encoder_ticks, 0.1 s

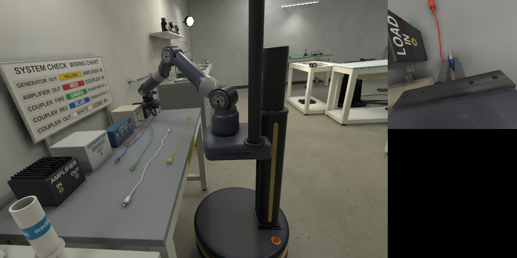R joints 29 58 60 -30 51 77, 568 -374 42, 1 -44 -90, -100 -3 0, 13. Torso joints 479. Base. Camera 80 922 444, 15 -91 -38, -99 -11 -10
2373,2712,2735,1711,2632,2920,13,479,0,0,2048

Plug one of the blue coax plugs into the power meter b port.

2379,2657,2796,1731,2576,2802,0,479,0,0,2048
